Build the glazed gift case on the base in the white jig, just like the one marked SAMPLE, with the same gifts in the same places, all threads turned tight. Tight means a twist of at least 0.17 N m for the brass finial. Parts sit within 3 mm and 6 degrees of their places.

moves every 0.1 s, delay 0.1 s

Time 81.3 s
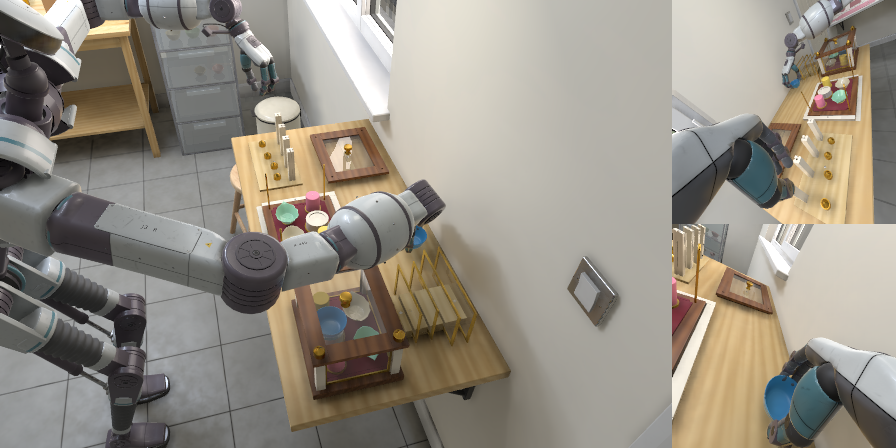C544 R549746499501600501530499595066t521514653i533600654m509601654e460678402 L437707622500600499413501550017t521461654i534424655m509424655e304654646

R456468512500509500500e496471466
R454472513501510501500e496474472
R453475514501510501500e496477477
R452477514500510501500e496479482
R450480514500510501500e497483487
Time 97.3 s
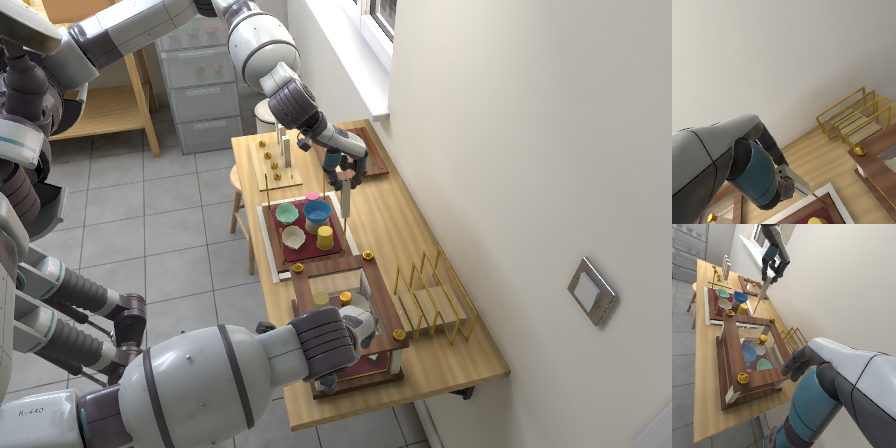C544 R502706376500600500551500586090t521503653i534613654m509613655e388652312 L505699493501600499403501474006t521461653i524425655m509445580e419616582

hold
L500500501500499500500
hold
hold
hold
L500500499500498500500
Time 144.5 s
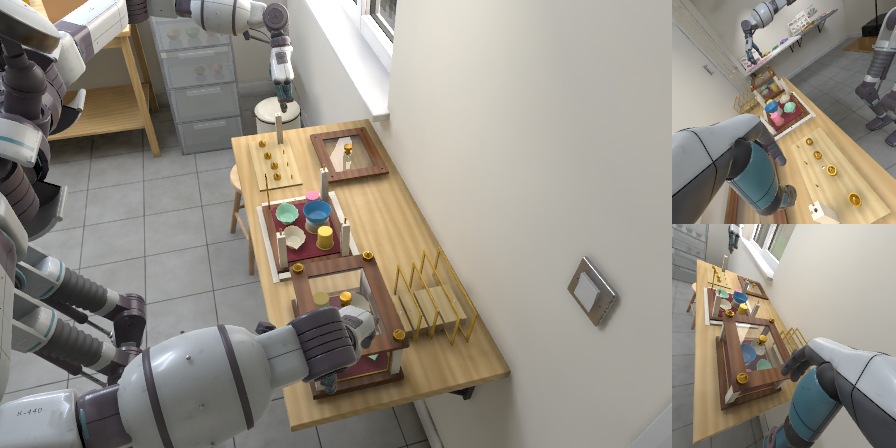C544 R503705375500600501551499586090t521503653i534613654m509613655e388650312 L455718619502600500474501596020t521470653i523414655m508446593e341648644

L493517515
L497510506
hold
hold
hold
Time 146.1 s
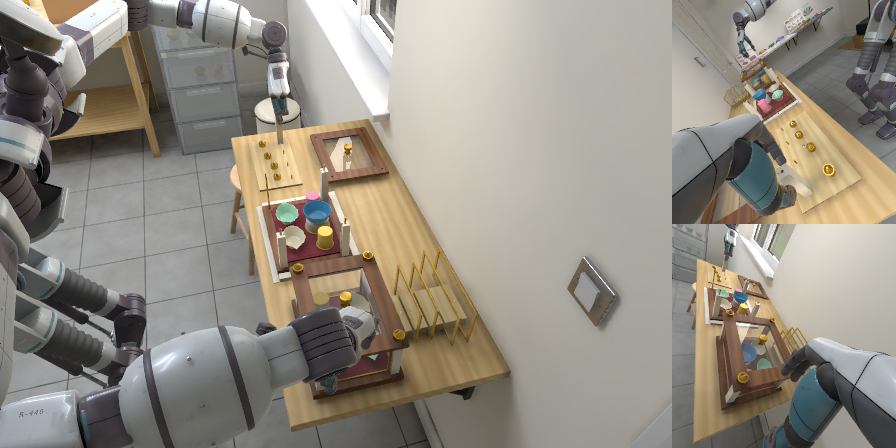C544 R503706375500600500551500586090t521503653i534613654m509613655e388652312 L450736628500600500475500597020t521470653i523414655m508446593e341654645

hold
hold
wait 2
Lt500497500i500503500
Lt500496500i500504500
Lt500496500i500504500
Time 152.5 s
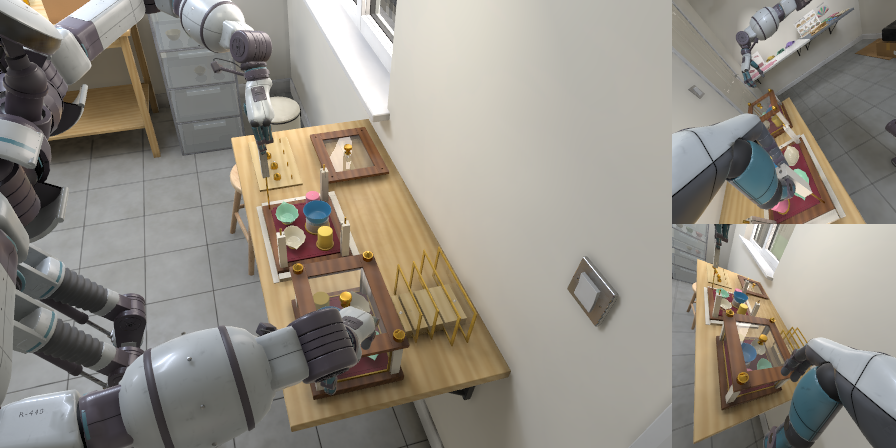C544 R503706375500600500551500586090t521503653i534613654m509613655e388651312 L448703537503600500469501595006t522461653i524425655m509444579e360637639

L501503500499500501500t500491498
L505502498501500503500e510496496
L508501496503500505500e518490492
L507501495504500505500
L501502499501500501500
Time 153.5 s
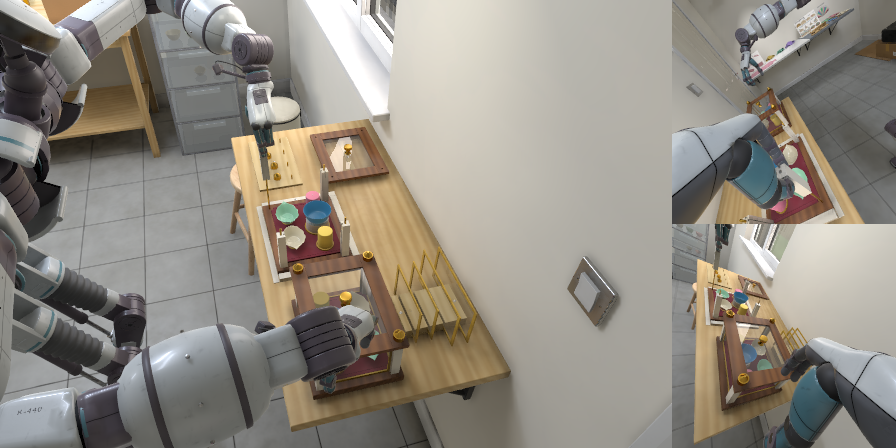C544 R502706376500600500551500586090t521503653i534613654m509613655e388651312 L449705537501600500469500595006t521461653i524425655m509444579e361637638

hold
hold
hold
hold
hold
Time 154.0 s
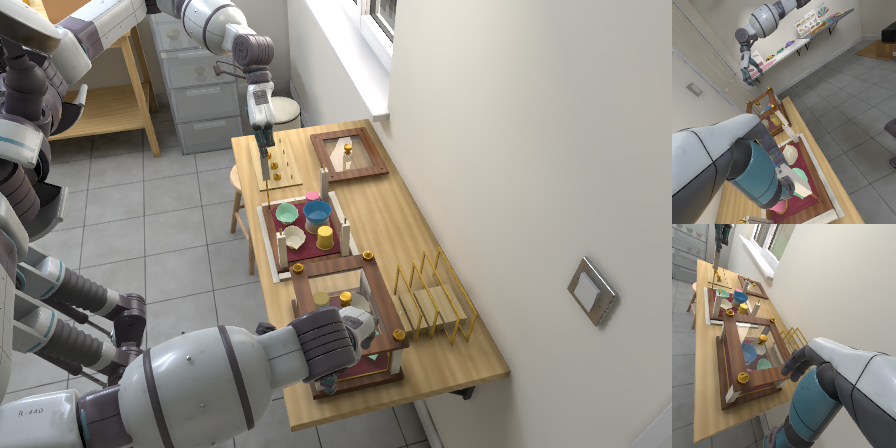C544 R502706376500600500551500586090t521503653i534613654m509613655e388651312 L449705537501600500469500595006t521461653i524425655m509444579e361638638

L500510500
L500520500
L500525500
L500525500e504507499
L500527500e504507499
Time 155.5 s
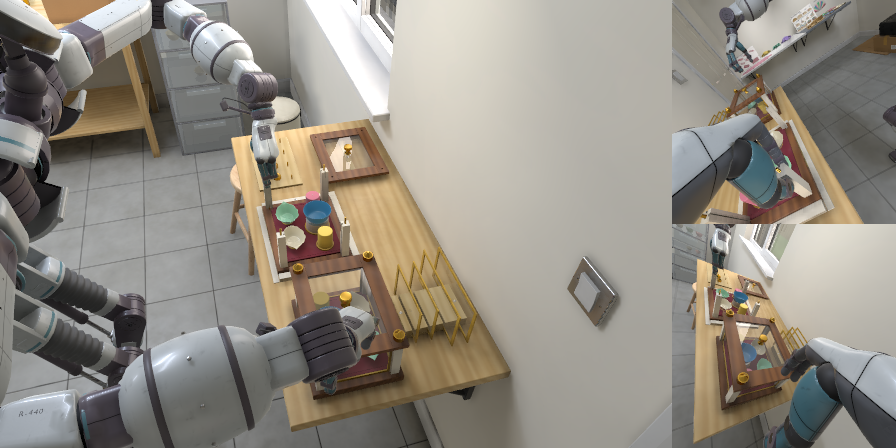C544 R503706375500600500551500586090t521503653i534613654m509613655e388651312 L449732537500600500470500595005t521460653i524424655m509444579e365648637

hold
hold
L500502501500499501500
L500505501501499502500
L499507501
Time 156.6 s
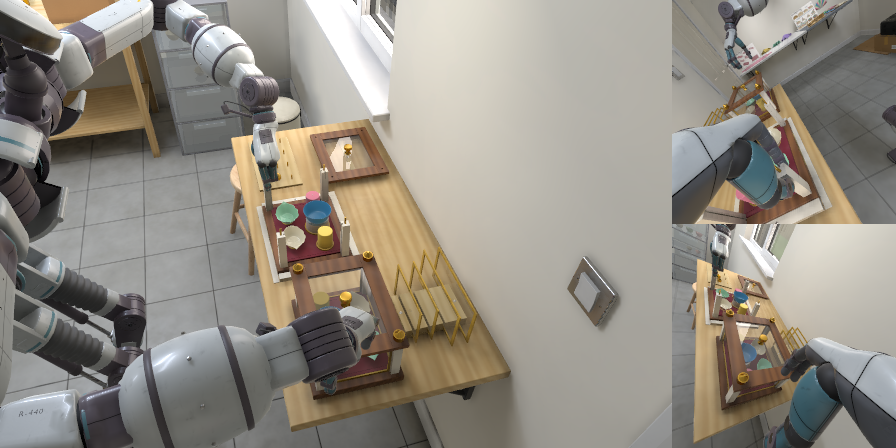C544 R503706375500600500551500586090t521503653i534613654m509613655e388651312 L450734537499600501469499595005t521460653i524424655m509444579e366649637

Lt500498500i500502500
Lt500501500i500499500
hold
Lt500501500
Lt500502500i500500499
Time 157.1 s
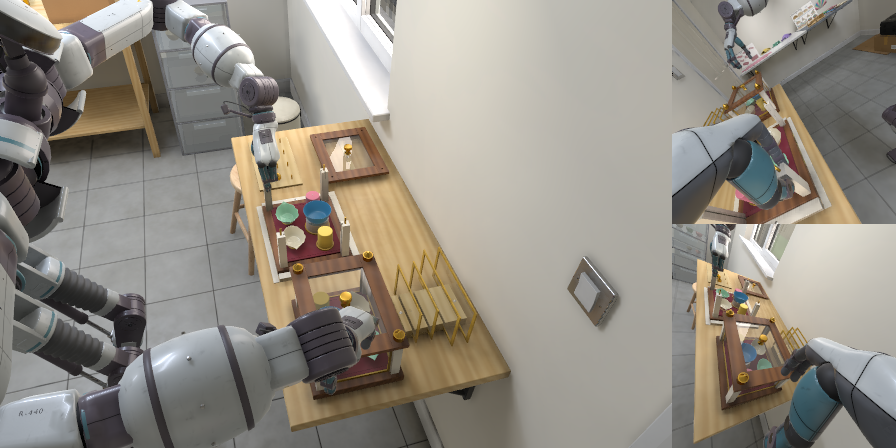C544 R503706375500600500551500586090t521503653i534613654m509613655e388651312 L449735537499600501469499595007t521461653i523422655m509444579e366649637

Lt500504500i499498500
Lt500507500i499493499m500501503
Lt500507500i499491499m500502505
Li499494499m500501510
Li500498500m500501509
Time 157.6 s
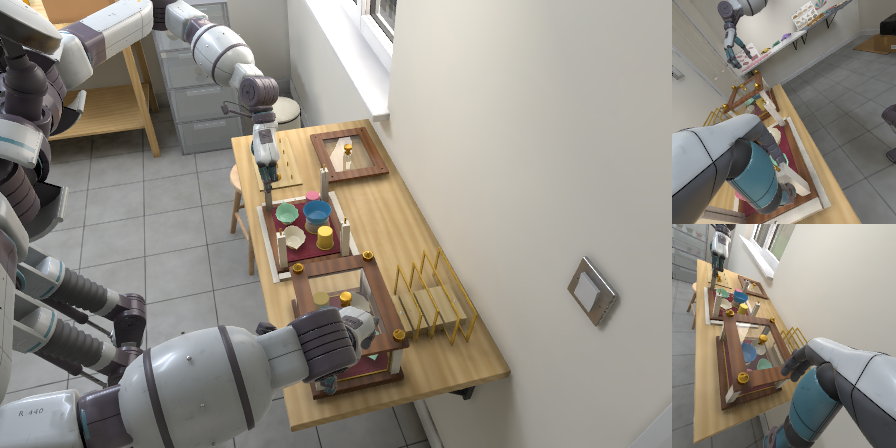C544 R503706375500600500551500586090t521503653i534613654m509613655e388651312 L449735537499600501469499595017t521468653i523415654m509446583e366649637

Li500501501m500500508
Lm500500503
Lm500499503
hold
hold
R507502508500501500500t500505500i500495500m500497500 L500489500e501492499
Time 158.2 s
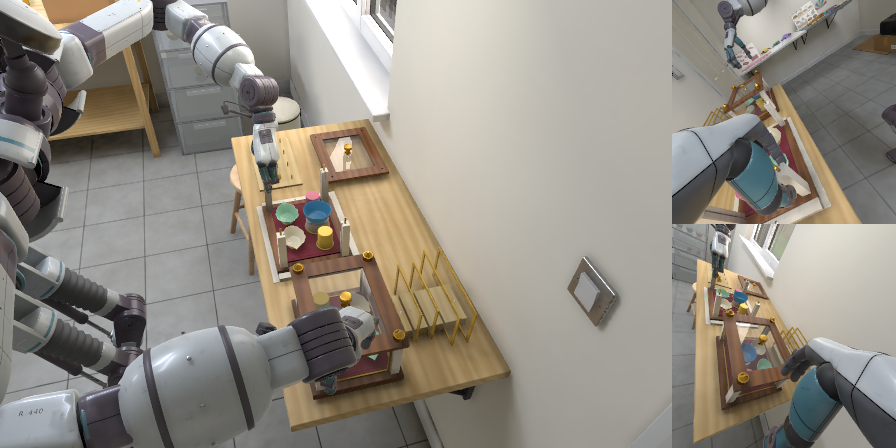C544 R503706375500600500551500586090t521503653i534613654m509613655e388651312 L449735537499600501469499595019t521469653i523414655m509446593e366649637

R515503516500503500500t500508500i500492500m500493500 L500476500e497487501
R522505523500506500500t500511500i500489500m500490500 L501466500e494486502
R525505527500507500500t500511500i500489500m500489500 L501462503500499500500e492486502
R527507531500508500500t500511500i500489500m500489500 L499465516500494501500e480487507
R528507532499509499500t500510500i500489500m500489500 L497469530500489501500e468490511
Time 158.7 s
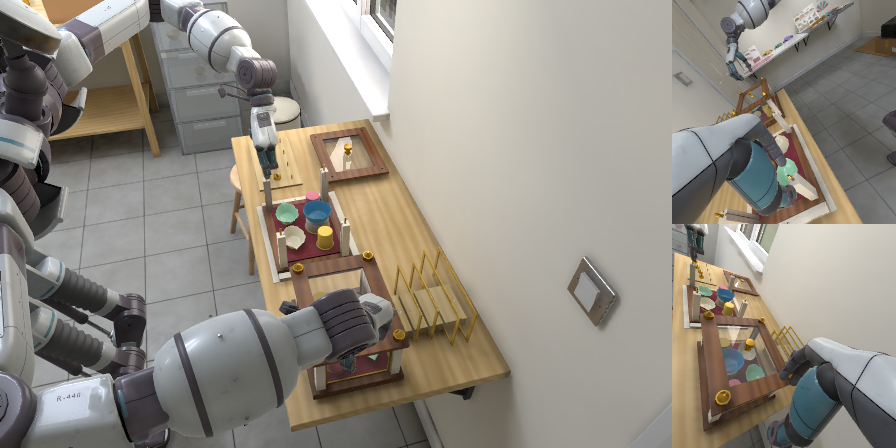C544 R513708386499600501558500581065t521515653i534600654m509602655e397651316 L449720538499600501468499595019t521469653i523414655m509445593e364643638

R528508533499510499500t500509500i500489500m500489500 L495477541499487500500e459495513
R529506533500510499500t500509500i500489500m500489500 L494483547499485500500e456500512
R530506533500511499500t500509500i500489500m500489500 L495489549500484500500e455501511
R530507532500511499500t500509500i500489500m500489500 L496491549501484500500
R530508532500511498500t500510500i500496500m500493500 L495493549501483500500
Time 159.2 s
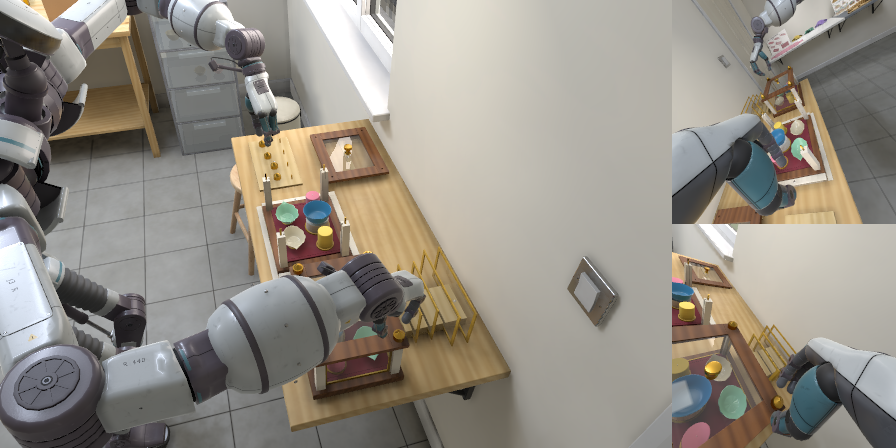C544 R528712403499600500572501569034t521529653i534583654m509584655e413652325 L447709562499600500443500582019t521469653i523414655m509445593e343641644

R529510532500511499500t500510500i500496500m500494500 L494496549500483500500
R529508533500511499500t500500499m500498500e529498525 L495496549500483499500
R529508533500511499500t500503498i500494499m500495498 L495497550501484499500e466505502
R529508532500511498500t500501500i500498500m500498500 L495497549501486500500
R530508532500511498500t500502500m500499499 L496497545501487500500
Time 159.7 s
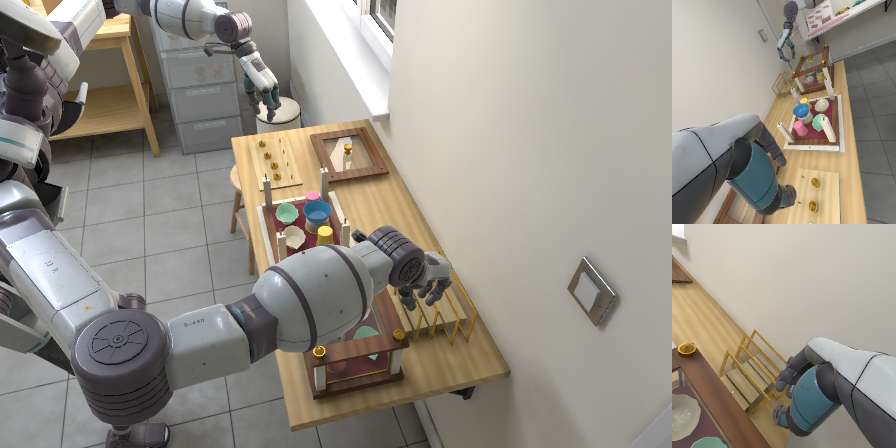C544 R544716420499600501585501553018t521537652i534575654m509576654e429651339 L444707589500600500421500561019t521469653i523414655m509445593e322645647

R530511532499511499500t500505499i499499499m500498499 L496500535500490500500
R530510532499510499500t500499500i500501500m500500501 L497499526501494500500
R529510531500510499500m500502501e527501536 L499500514501497500500
R528511530500509499500t500501500i500499500m499500500e524501536
R526511529499508499500t501508498i499495499m499496498e521503536
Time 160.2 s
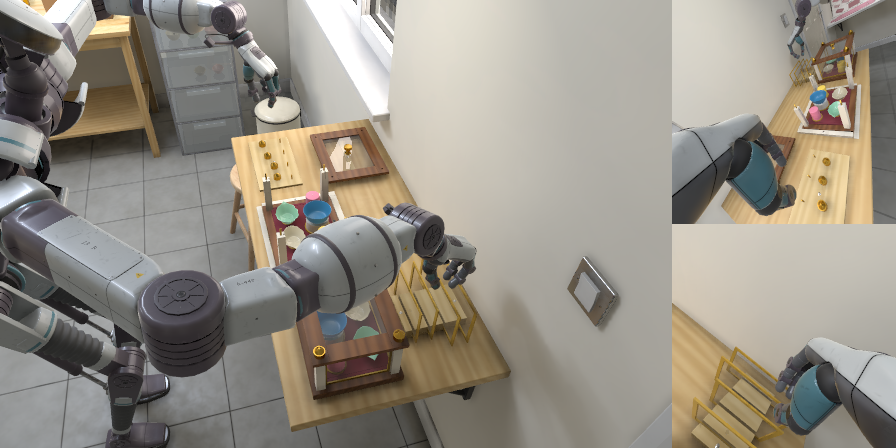C544 R560721437499600501593501536017t521538652i534576654m509576655e444652357 L443707603500600500414500550019t521469653i523414655m509445593e313647647

R524511526500507499500t501512497i499494498m500494497e520504535 L500499499
R519512520500506499500t501510498i499495499
R513511514499504499500t499493503i501504502m501503502
R507505507t499491503i501505502
R502502501500501499500i501505501
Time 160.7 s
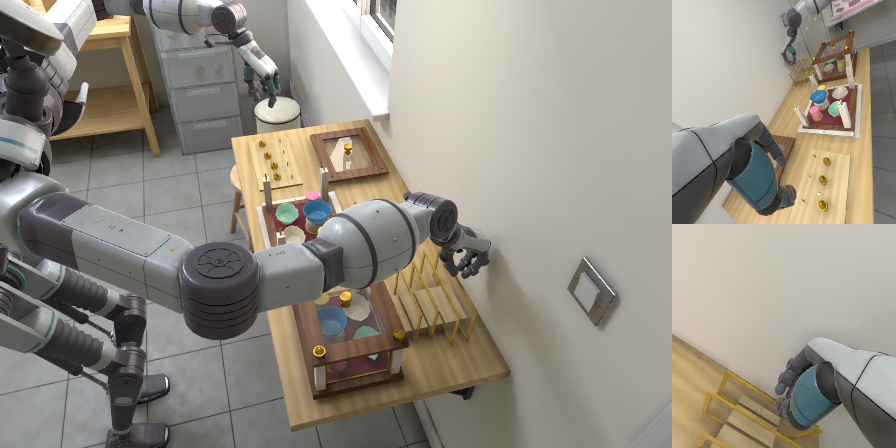C544 R571727448499600500597501526007t522545652i533572654m509573653e454655373 L443706603500600500414500550019t521469653i523414655m509445593e312648647

hold
hold
hold
hold
hold
hold
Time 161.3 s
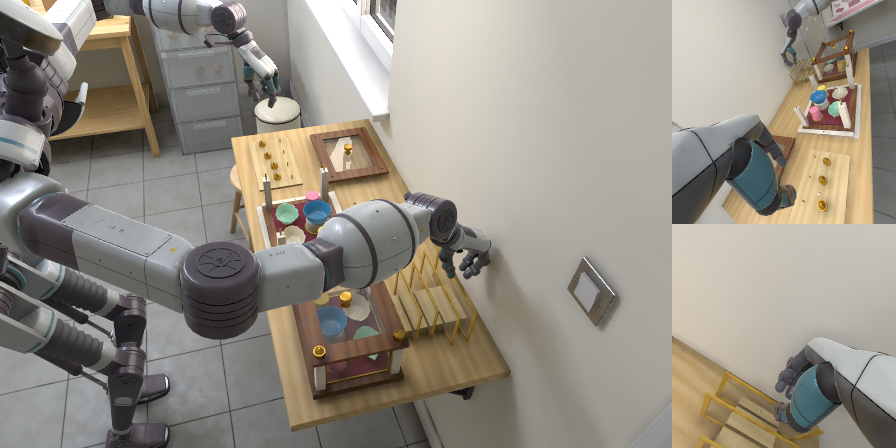C544 R571727448500600501597500525015t522540653i534576654m509575655e454655374 L443706603500600500414500550019t521469653i523414655m509445593e313647647

R500509500
R500518501
R500523501
R501519501
R500511500
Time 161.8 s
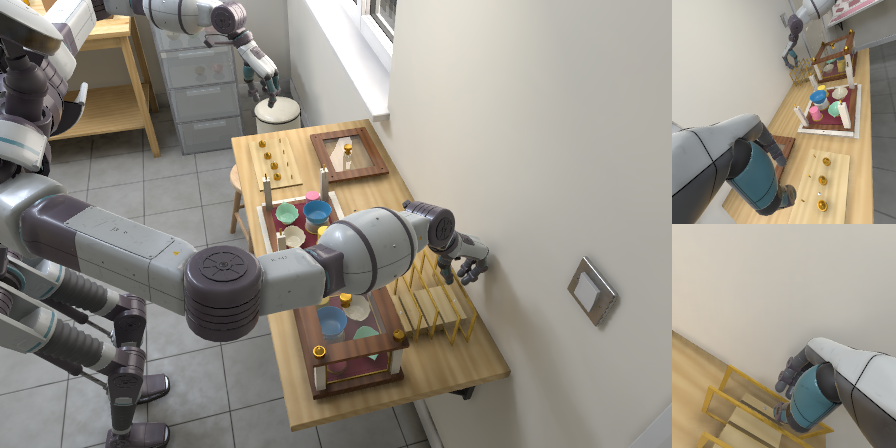C544 R571734448500600501597500525015t522540653i534576654m509575655e454658375 L443706603500600500414500550019t521469653i523414655m509445593e312648647

hold
hold
hold
Rt500501500i500499500m500498500
Rt500505500i500496500m500495500
Rm500495500
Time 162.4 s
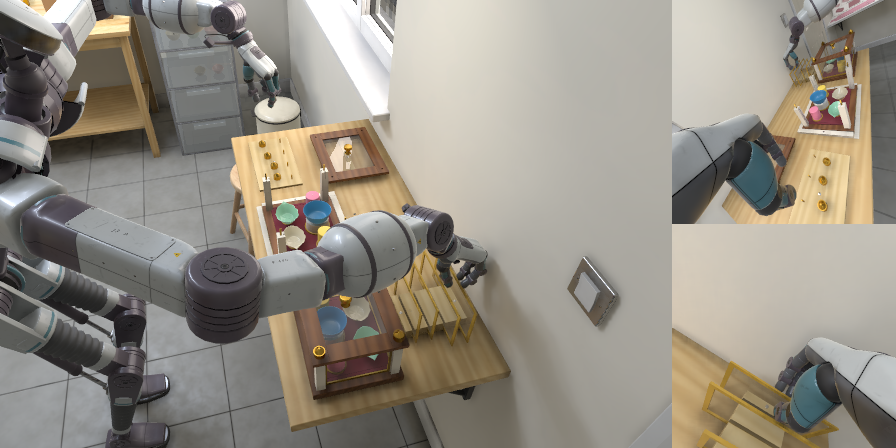C544 R571736448500600501597500525015t521540653i534576654m509575655e454659375 L443706603500600500414500550019t521469653i523414655m509445593e312647647

Ri500496500m500494500
Rt500504500i500496500m500494500
Ri500496500m500494500
Rt500504500i500495500
Rt500499500i500495500m499500499
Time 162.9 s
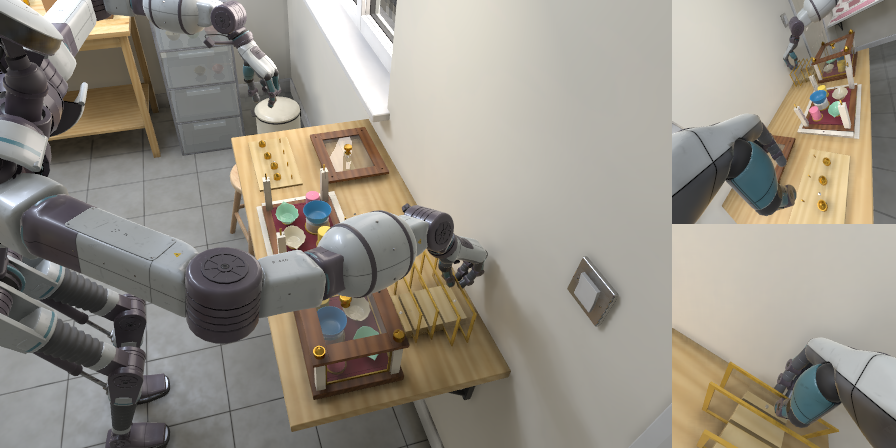C544 R571736448500600501597500525002t522546653i534569655m510567655e454659375 L443706603500600500414500550019t521469653i523414655m509445593e313647647

Rt500502499i500500499m499497498
Rt500506498i499500499m499495498
R500499500t501510497i499499499
R500490500m500495498
R500479501e500488498
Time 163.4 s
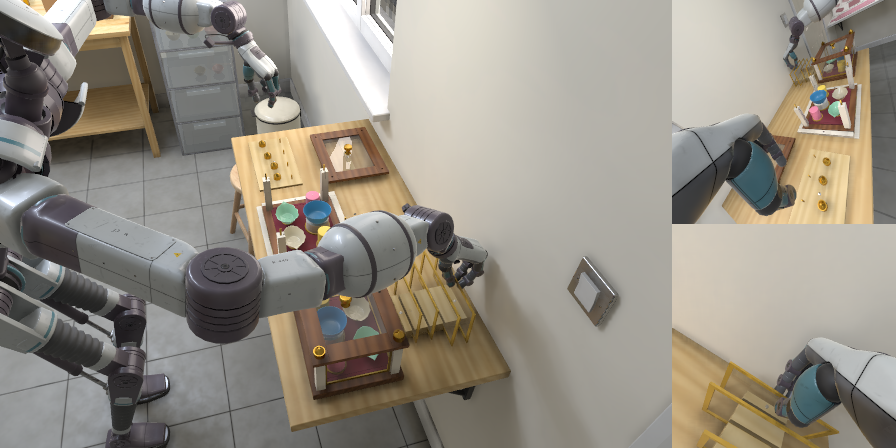C544 R571736448500600501597500525000t522546653i533567654m509566655e454659375 L443706603500600500414500550019t521469653i523414655m509445593e313648647

R499470502e499484497
R496465504e498484496
R490460510e497482494
R483457515500500500500e497479493
R478458521e496480493
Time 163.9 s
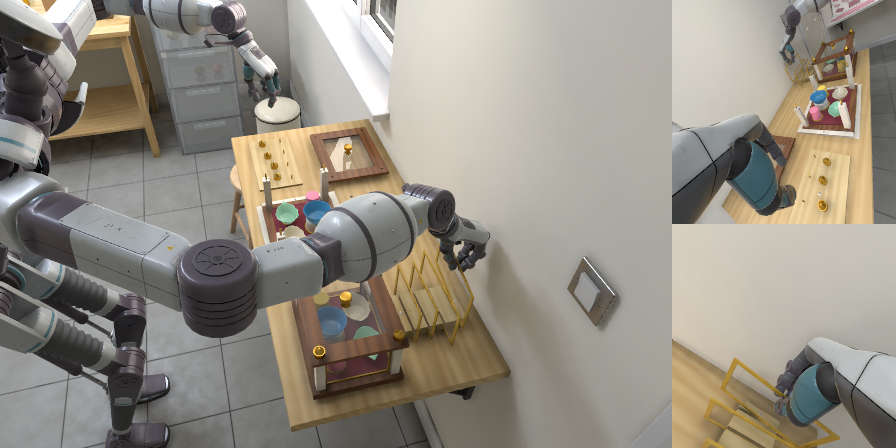C544 R569720451500600501597500525000t522547653i533568654m509565655e454652373 L443706603500600500414500550019t521469653i523414655m509445593e313647647

R475459525500500499500e497479496
R472464528
R471465529
R469471530
R468470531500500500500t500507498i499496498m499496498e499483502
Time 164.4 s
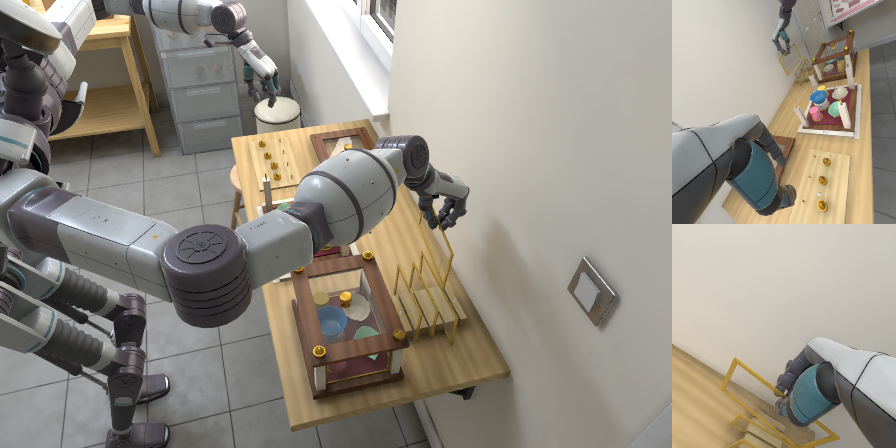C544 R555700464502600501597498525000t522547653i533568654m509565655e452642370 L443706603500600500414500550019t521469653i523414655m509445593e313647647

R467472532e500481505
R466474533500500500500
R465476534
R465480534
R465482534500500500500e503486512
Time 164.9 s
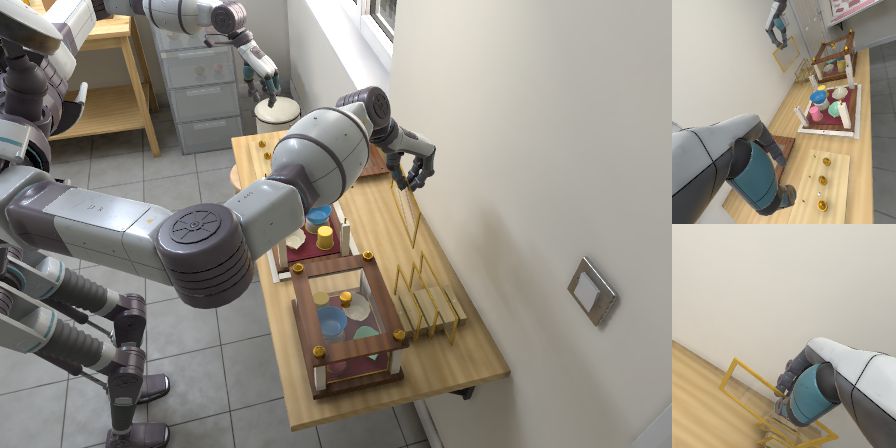C544 R537685481503600501597497525000t522547653i533567654m509565655e452634373 L443706603500600500414500550019t521469653i523414655m509445593e313647647

R464484535e504484516
R463487536500500500500e505488518
R462490537e506489520
R462497536e506490522
R462502536500500500500e507493524
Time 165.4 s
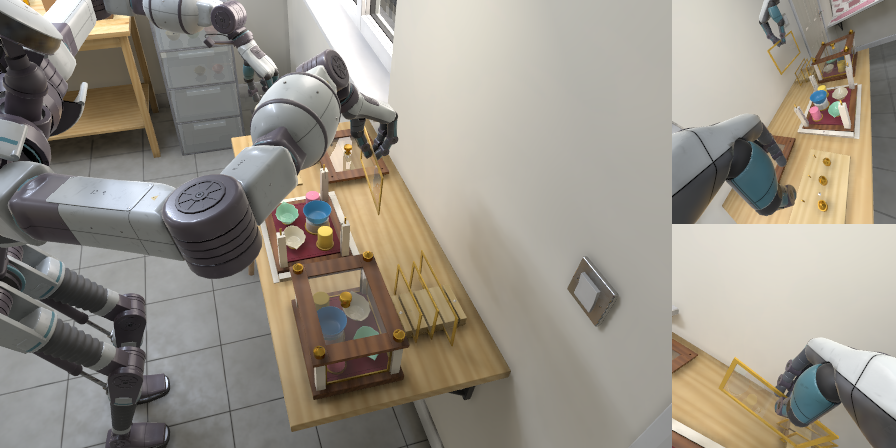C544 R517678500504600501597496525000t522547653i533567654m509565655e455627382 L443706603500600500414500550019t521469653i523414655m509445593e313647647

R464510535e507498524
R467521532e508503525
R474532524500499500500e508512520
R482538516e507517514
R491538507e505517507
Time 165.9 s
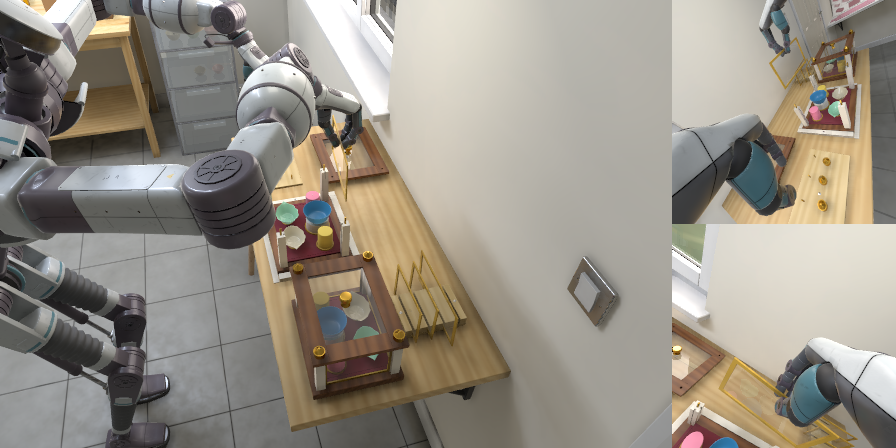C544 R500686517505600501597495525000t522547653i533567654m509565655e459627394 L443706603500600500414500550019t521469653i523414655m509445593e313647647

R497527503t499507498i500497499m500497499
R499514500
hold
hold
hold
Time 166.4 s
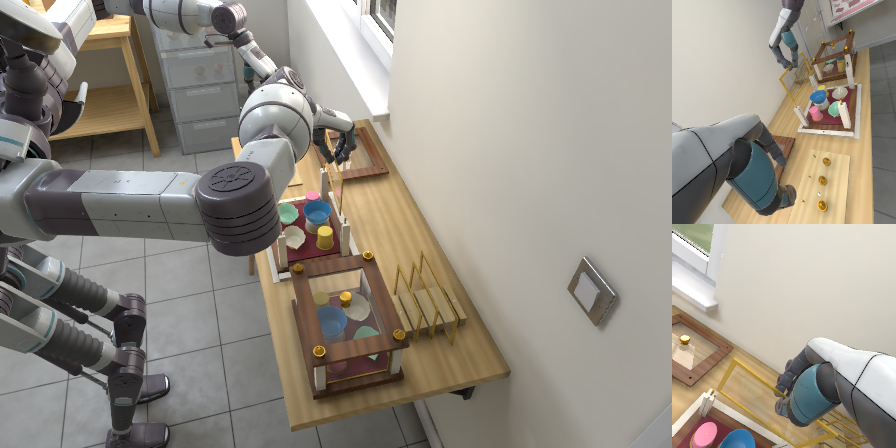C544 R497698519504600501597495525000t521547653i533567654m509565655e461633397 L443706603500600500414500550019t521469653i523414655m509445593e313647646

hold
hold
hold
hold
R501504500500499499500
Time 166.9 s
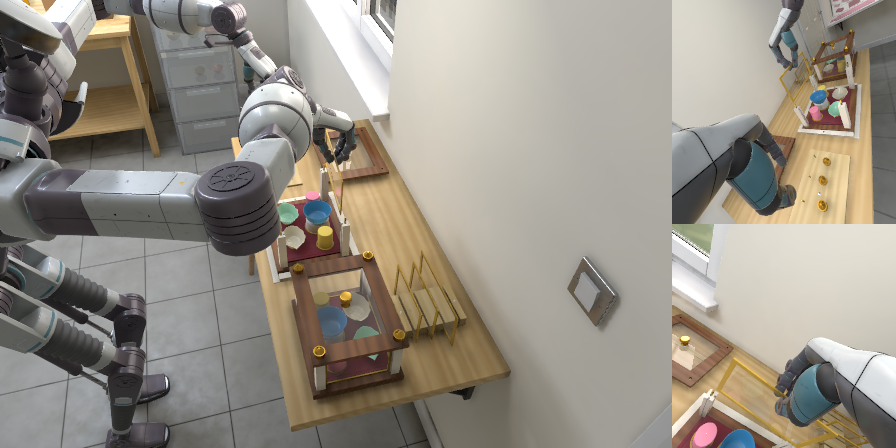C544 R497698519504600501597495525000t521547653i533567654m509565655e460633397 L443706603500600500414500550019t521469653i523414655m509445593e313647647

R501508500500497499500
R501511499501496499500
R501509499501496498500
R500506499
hold
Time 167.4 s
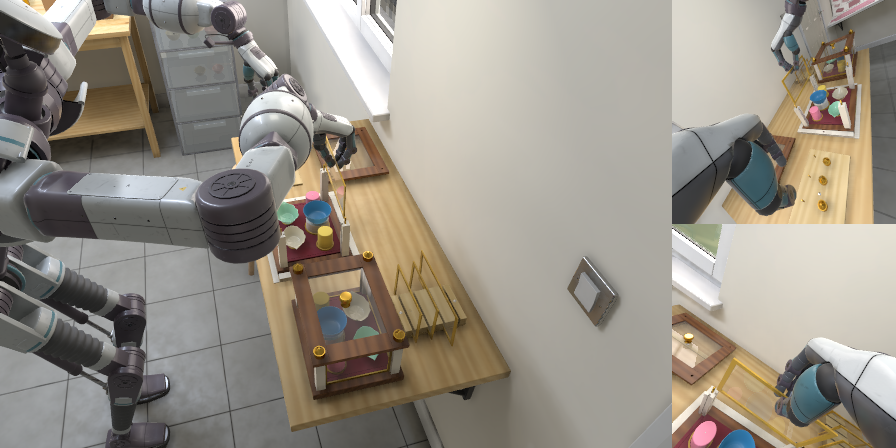C544 R498702519507600502595493530000t521547653i533567654m509565655e460636395 L443706603500600500414500550019t521469653i523414655m509445593e313647647

hold
hold
hold
R500500500
hold
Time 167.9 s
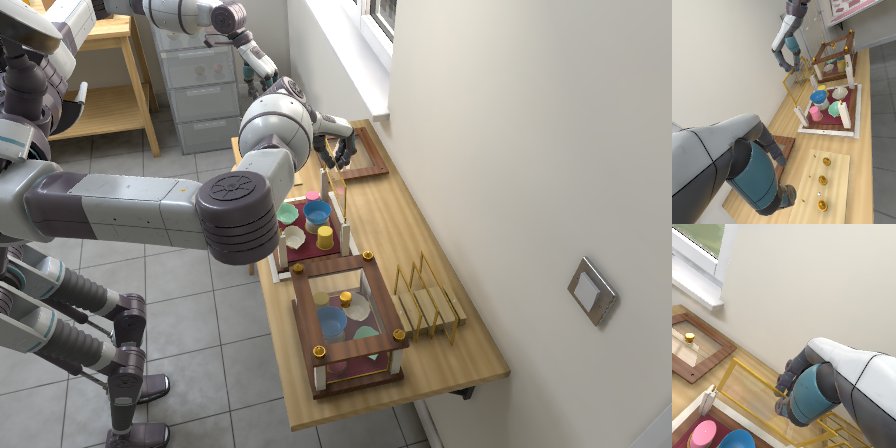C544 R498702519507600502595493531000t521547653i533567654m509565655e460637395 L443706603500600500414500550019t521469653i523414655m509445593e313647647

hold
R500501500
R499503500
R499504499
R500504499
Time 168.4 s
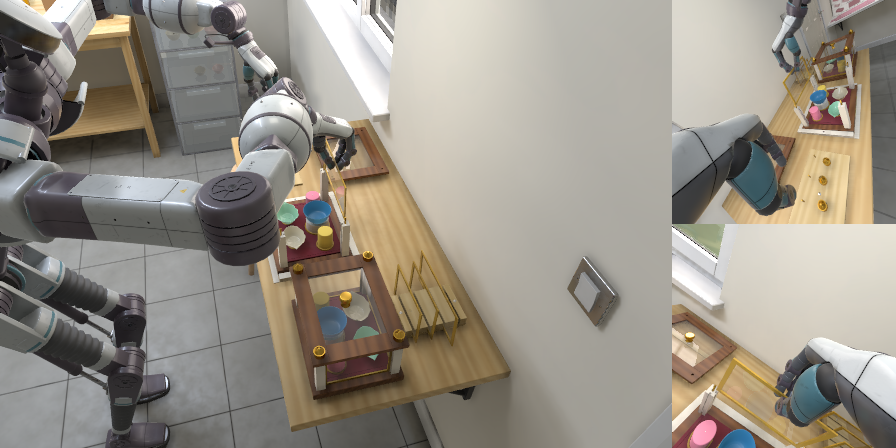C544 R498703519507600502595493531000t521547653i533567654m509565655e460637395 L443706603500600500414500550019t521469653i523414655m509445593e313647647

R501503499
R501502499
R500503500499500500500e500496501
R499504501498500500500
R499504503
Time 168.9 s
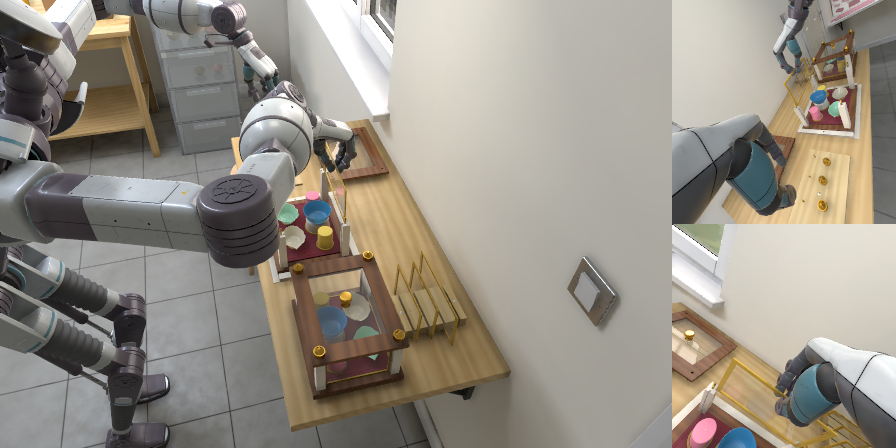C544 R498705519507600502595493531000t521547653i533567654m509565655e461637395 L443706603500600500414500550019t521469653i523414655m509445593e313647647

R499504503498500500500
hold
R500500500
hold
hold
hold
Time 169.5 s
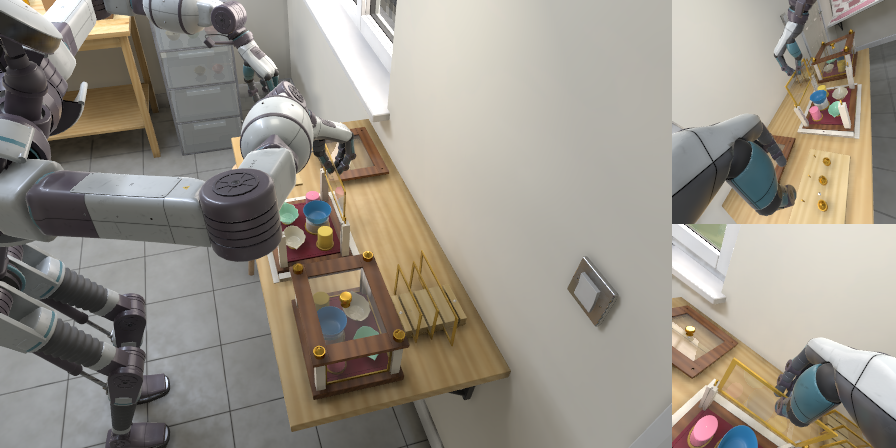C544 R497707519507600499595494531000t521547653i533567654m509565655e461637397 L443706603500600500414500550019t521469653i523414655m509445593e313647647

hold
R500508501
R500518501
R500526501499500500500
R500528500e502512503
R500530500e502513503
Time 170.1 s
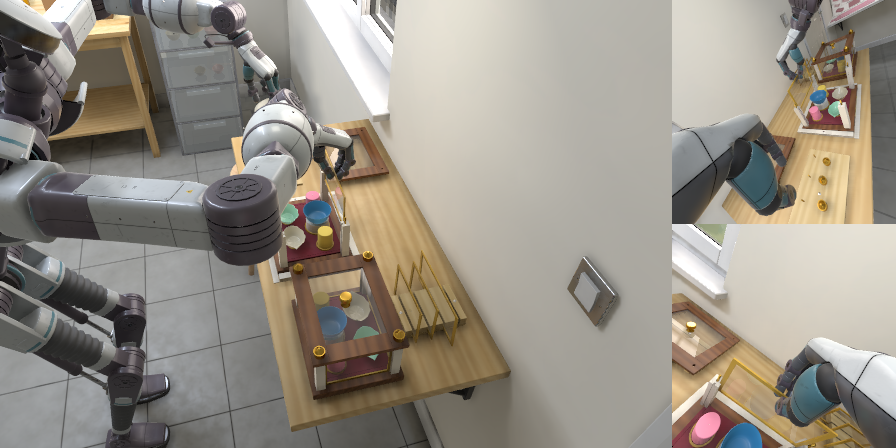C544 R498713520507600498595494531000t521547653i533567654m509565655e462641398 L443706603500600500414500550019t521469653i523414655m509445593e313647647

R500530500e502516503
R500529500e501516501
R500525500e501513502
R499518500
R499512500
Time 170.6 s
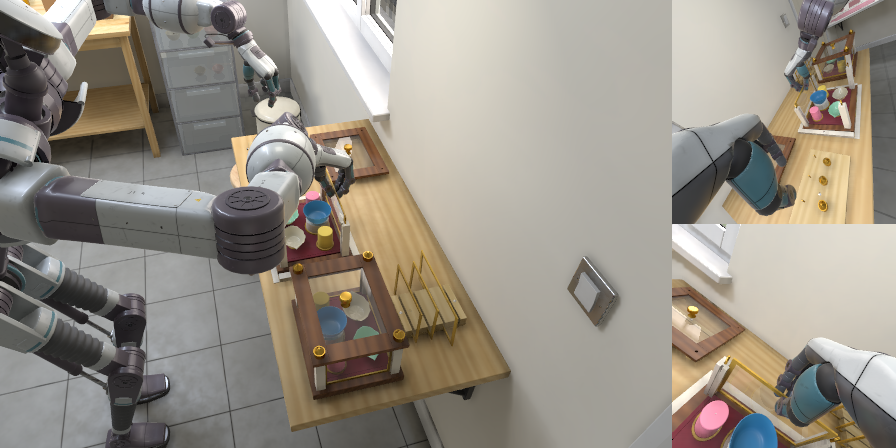C544 R498729520507600498595494531000t521547653i533567654m509565655e463648400 L443706603500600500414500550019t521469653i523414655m509445593e312647647

R500506500
R499507500
R500505500i499496499
hold
hold
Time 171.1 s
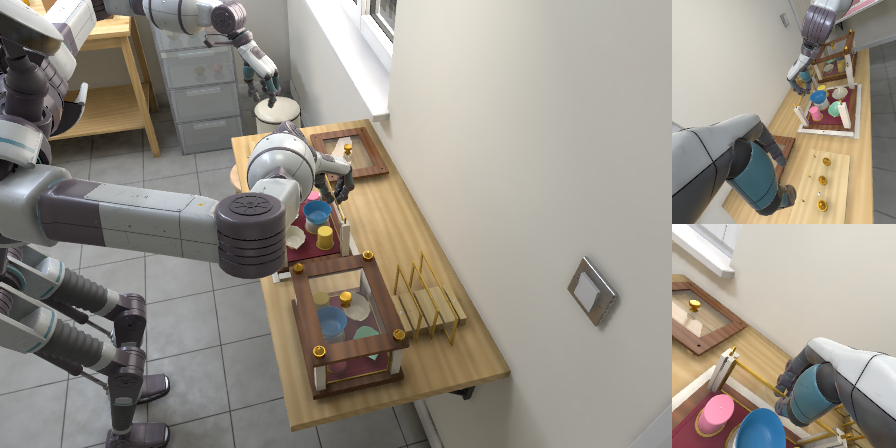C544 R498733520507600498595494531000t521547653i533567654m509565655e463652400 L443706603500600500414500550019t521469653i523414655m509445593e312648647

hold
Rt500503499i500498499m500498499
Rt500501500i500501500m500500501
Rt500499500m500501500
Ri500501500
Rt500499500i500501500m500501499
Rt500499500i500502500m500502500
Rt500495500i500505500m500506500
Rt500492500i500507501m500510500
Rt500494500
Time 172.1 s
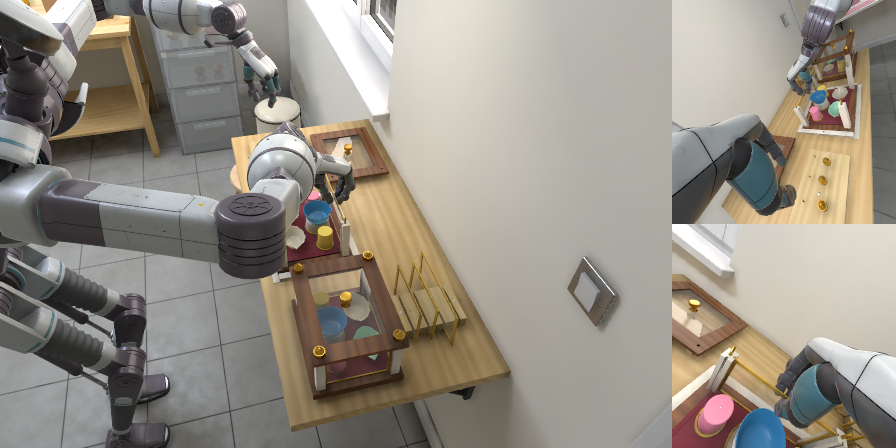C544 R498733520507600498595494531005t521544653i533570654m509569655e463652400 L443706603500600500414500550019t521469653i523414655m509445593e313648647

Rt500498500i500504500m500505499
hold
hold
hold
hold
R500488500t500502500i500501500
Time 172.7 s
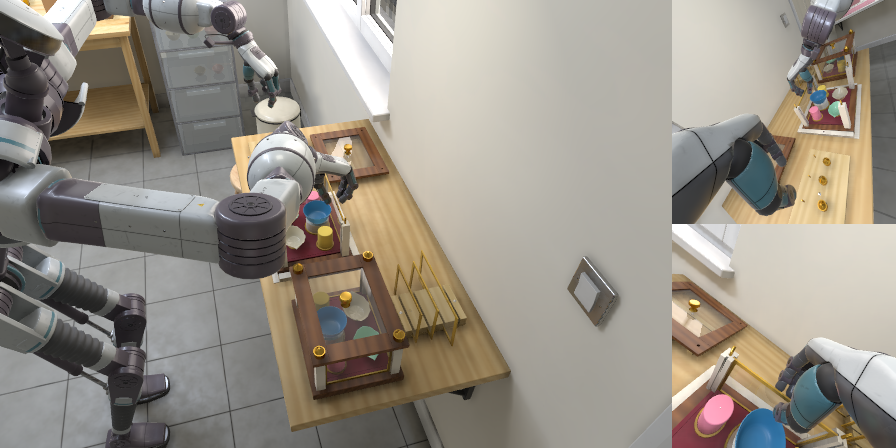C544 R498733520507600498595494531017t521539653i533577654m509577654e463652400 L443706603500600500414500550019t521469653i523414655m509445593e312648647

R501477499t500505499i500499500m499498500e499486496
R508473491t500501500i500500501m500499500e497483489
R515478482t500502500i501500500e495486481
R525486471500501501500t500498500i500499500e493492474
R531495464t500499500e492497471
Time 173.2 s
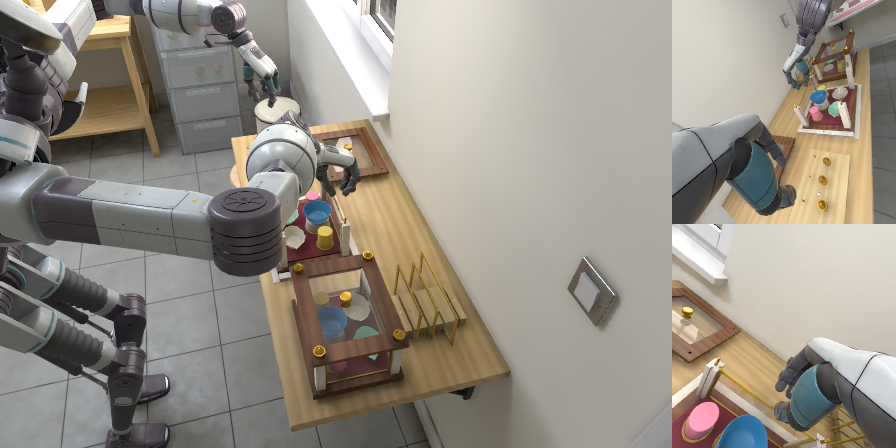C544 R501723516507600498595494531014t521541653i534577655m509576654e462646396 L443706603500600500414500550019t521469653i523414655m509445593e312647647

R534500461501501501500e491500470
R534501461501501501500e490501470
R534501462501501501500e490501473
R533502462500501501500e491501477
R533503461500501501500e491502478
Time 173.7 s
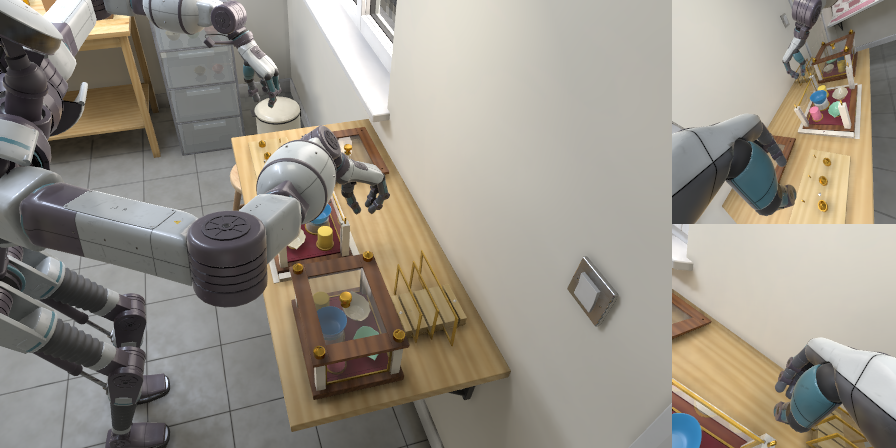C544 R518722496505600499596495529015t521541653i533576655m509576654e457645380 L443706603500600500414500550019t521469653i523414655m509445593e312647647

R534503462501501501500e491502479
R534503462501501501500e492503482
R533504462500501501500e493503485
R533503461500501501500e493503486
R533504462500501501500e495503490
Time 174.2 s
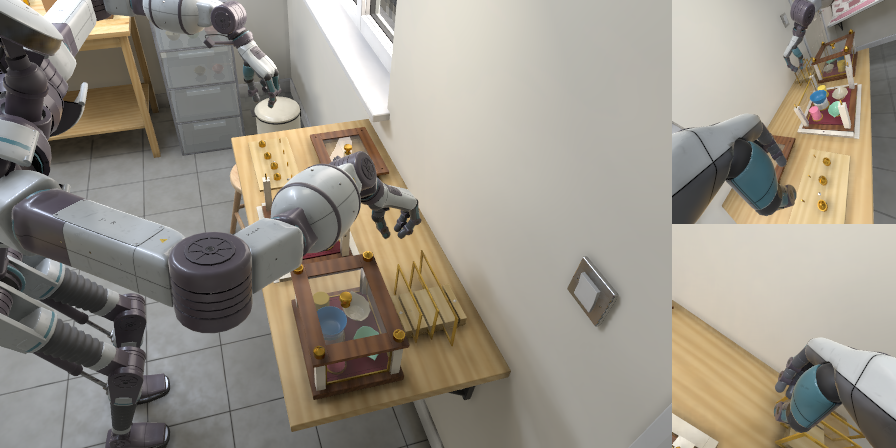C544 R536724475502600500596498528015t521541653i533575655m509576654e452646370 L443706603500600500414500550019t521469653i523414655m509445593e312648647

R533504461e495504490
R533504462500501500500e496505492
R533504463501502501500e497504495
R530504465e499502498
R524503472e499503498
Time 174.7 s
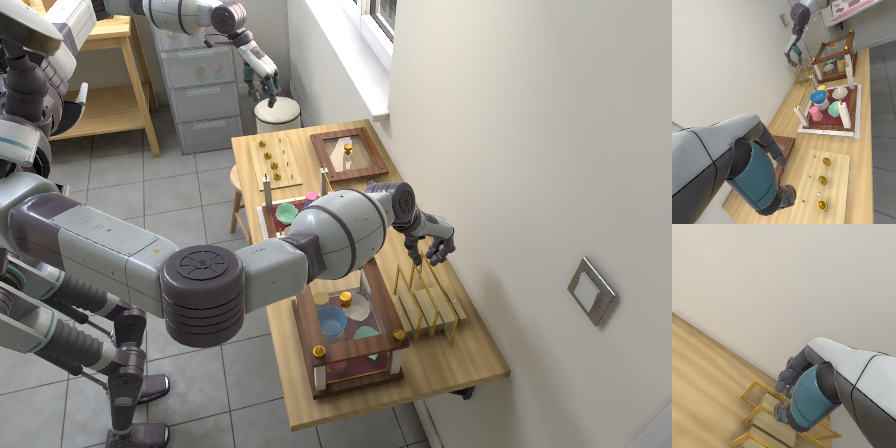C544 R553726455500600500597500526015t521541653i533575654m509576654e450648366 L443706603500600500414500550019t521469653i523414655m509445593e312647647

R517503480
R509501490
hold
hold
hold
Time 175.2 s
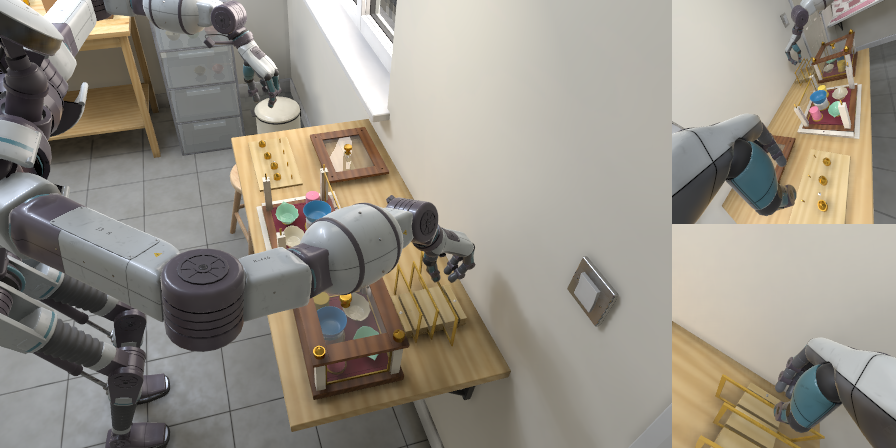C544 R561727446500600501597500525015t521541653i533575655m509576654e450650366 L443706603500600500414500550019t521469653i523414655m509445593e312647647

hold
hold
hold
R498507499
R496514499
R497516499
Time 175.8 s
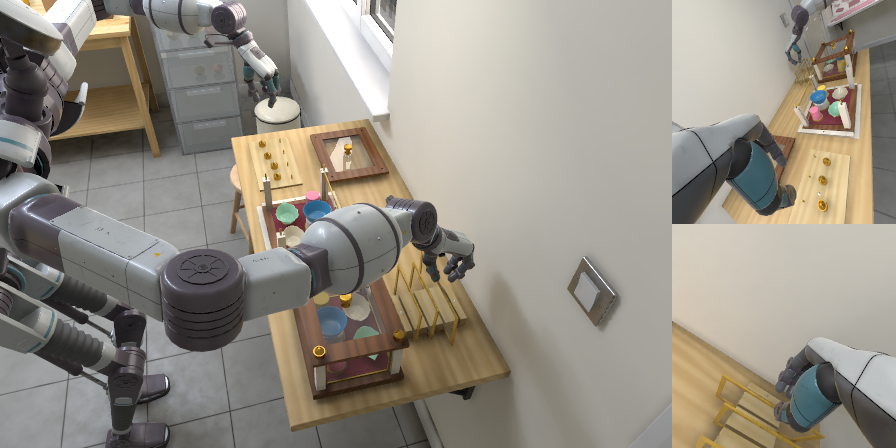C544 R561728446500600501597500525015t521541653i533575655m509576654e450650365 L443706603500600500414500550019t521469653i523414655m509445593e313647647

R500514501
R502512501
R503510501
R502505500
hold
